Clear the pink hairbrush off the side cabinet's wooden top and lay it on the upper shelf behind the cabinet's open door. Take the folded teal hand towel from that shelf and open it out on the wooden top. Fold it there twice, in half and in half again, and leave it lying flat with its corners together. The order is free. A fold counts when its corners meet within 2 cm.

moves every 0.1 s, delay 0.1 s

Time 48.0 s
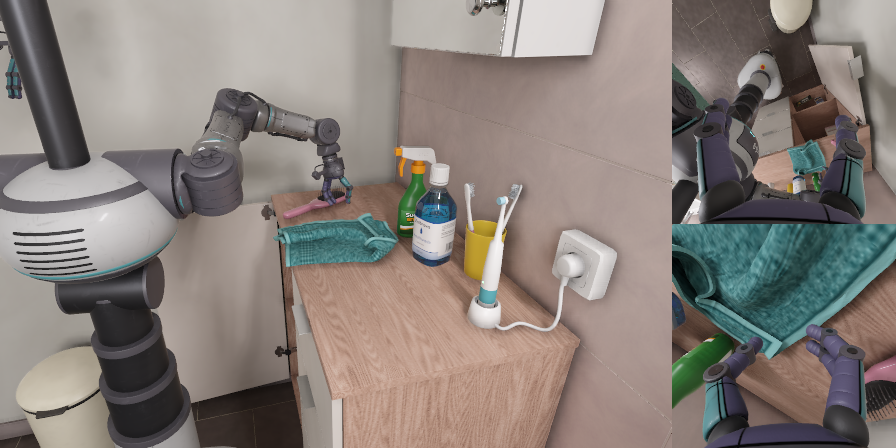C525 R502595491521597486423525559036t500476596i508523597m492523597e448539468 L357523462500600500526500597083t500550596i508451597m492451597e330504419

R489509506499533500500
R490508505499530500500
R492506504499526500500
R494505503499519500500
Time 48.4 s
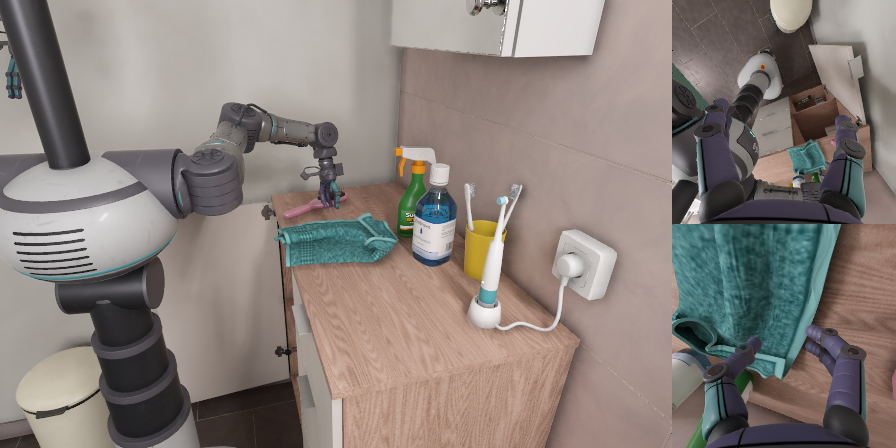C525 R497599494512597477459526587036t500476596i508523597m492523596e450545469 L357523462500600500526500597083t500550596i508451597m492451597e330504419

R496503502500512500500
R498501501
R500500500500502500500
hold
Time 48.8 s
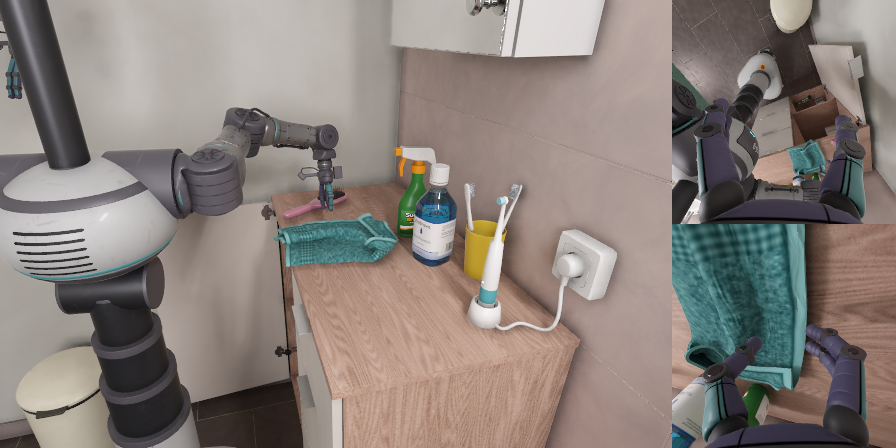C525 R495600494507596474477527593036t500476596i508523596m492523596e452547470 L357523462500600500526500597083t500550596i508451597m492451597e330504419

hold
R497505499502499501500i500501500m500501500
R493510497504500501500e492497500
R491515496506500501500e489498500
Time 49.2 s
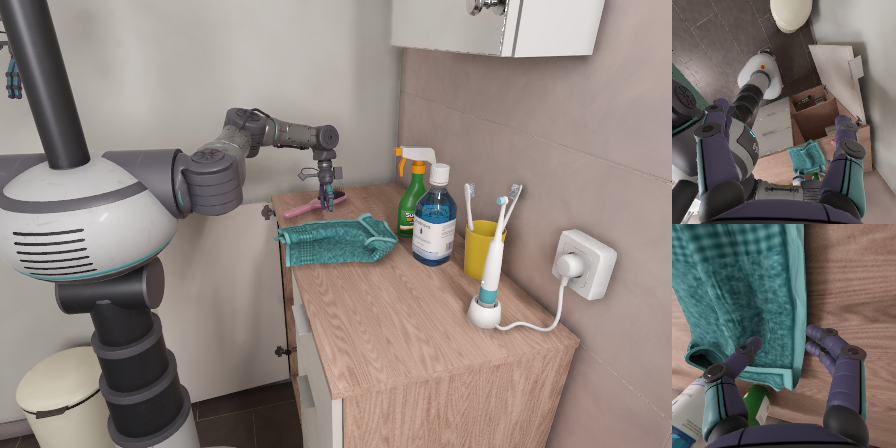C525 R495601494506597475477526594036t500476596i508523596m492523596e452547470 L357523462500600500526500597083t500550596i508451597m492451597e330504419

R491518496506500501500e489499499
R493518497504500501500
R497514498t500502500i500498500m500498500
R499509499t500505500i500495500m500495500
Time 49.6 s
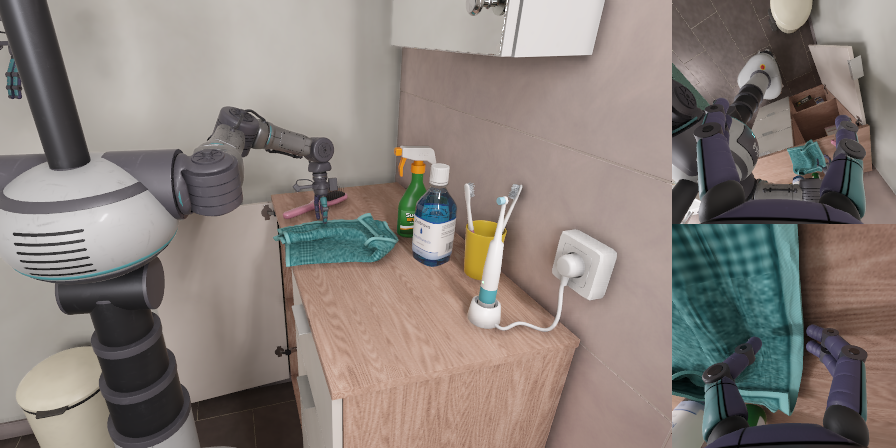C525 R491609493505598482477518595037t500476596i508524596m492524596e448548470 L357523462500600500526500597083t500550596i508451597m492451597e330504419

R500504499
Rt500505500i500495500m500495500
R500500498t500505500i500495500m500495500
Rt500505500i500495500m500495500
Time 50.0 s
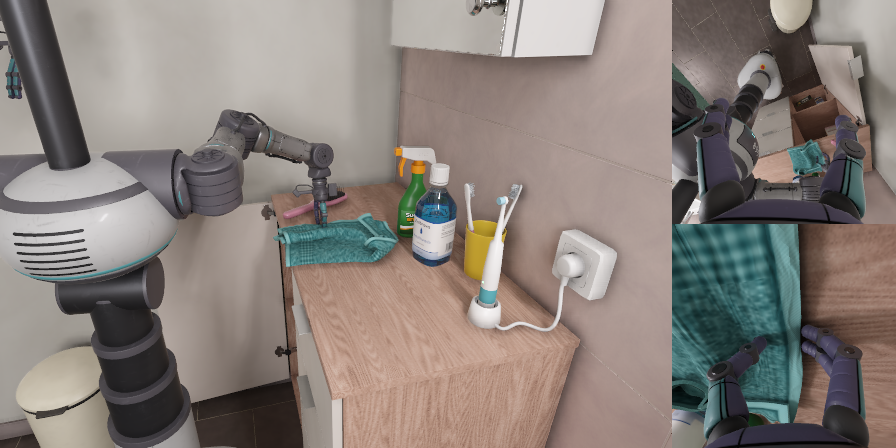C525 R491611493505598482477518595028t500480596i508519597m492519596e448548470 L357523462500600500526500597083t500550596i508451597m492451597e330504419

R501499498t500505500i500495500m500496500
R501499498t500505500i500495500m500496500
R501499498t500505500i500495500m500496500
R500499498t500505500i500495500m500495500
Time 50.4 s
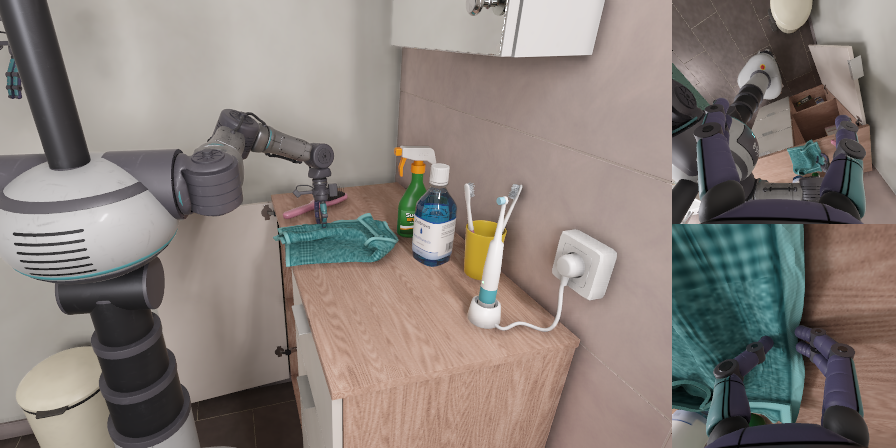C525 R492611492505598482477518595016t500486596i508514597m492514597e448548470 L357523462500600500526500597083t500550596i508451597m492451597e330504419

R500499498t500505500i500495500m500495500
R500499498t500505500i500495500m500495500
R501499498t500505500i500494500m500495500
R501499498t500506500i500494500m500494500
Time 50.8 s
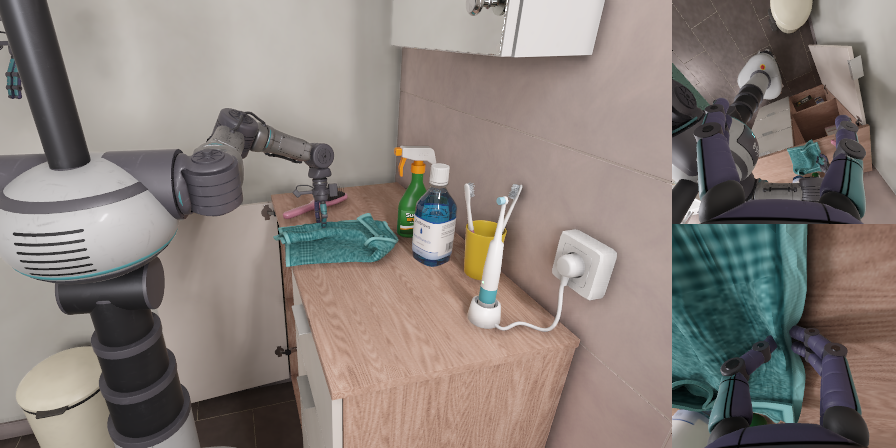C525 R492610491505598482477518595008t500491596i508510597m492511597e447547469 L357523462500600500526500597083t500550596i508451597m492451597e330504419

R501499498t500507499i500493499m500493499
R500499498t500508499i500491499m500492499
R500499499t500503498i500491498m500491498
Ri500490498m500491498
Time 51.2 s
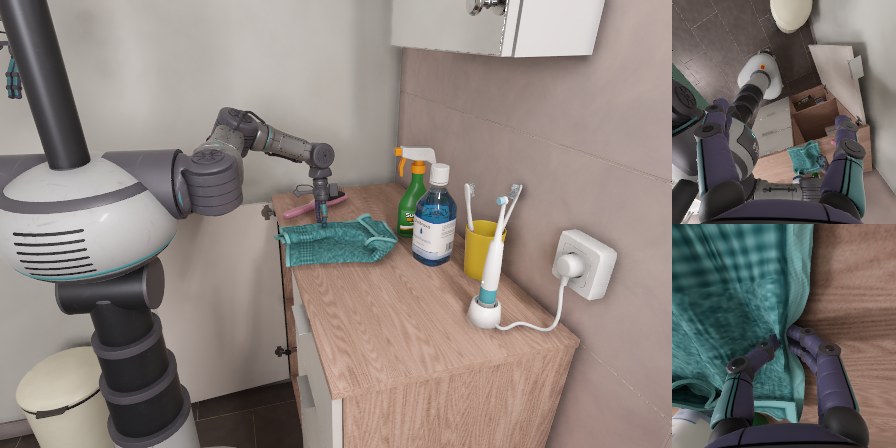C525 R492610490505598482477518595003t500493598i508507599m492508598e447547469 L357523462500600500526500597083t500550596i508451597m492451597e330504419

R500499499m500490498
R500496499t500511495i500491496m500491496
R501492498501500500500t500526485i500481488m500482489
R501487497t500535471i500473478m500474479
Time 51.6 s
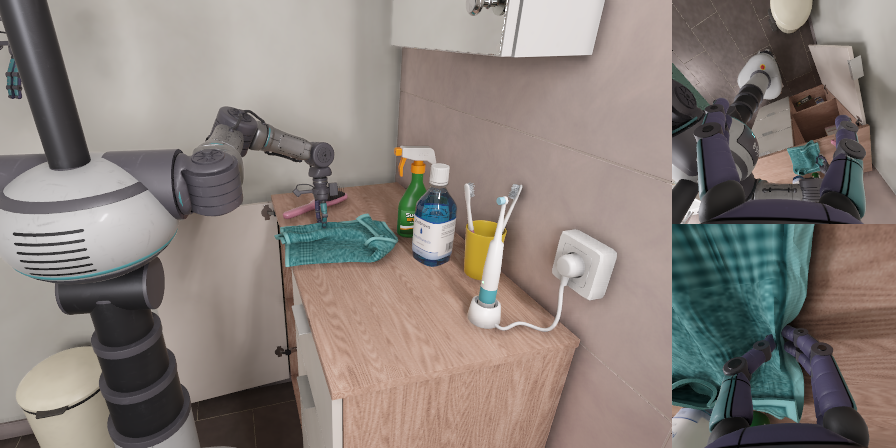C525 R492609490505598482477518595003t500490598i508503599m492504599e447546469 L357523462500600500526500597083t500550596i508451597m492451597e330504419

R501482497t500535466i500470475m500471476
R500479497
R500480497t500534467
R501484497m500472477
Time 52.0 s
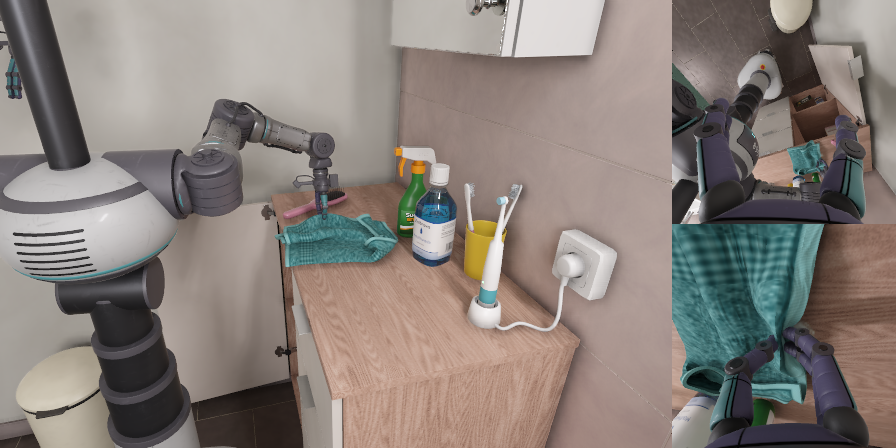C525 R492601489505598483477517596000t500492597i508504598m492504598e445541468 L357523462500600500526500597083t500550596i508451597m492451597e330504419

R501489498
R500494499
hold
hold
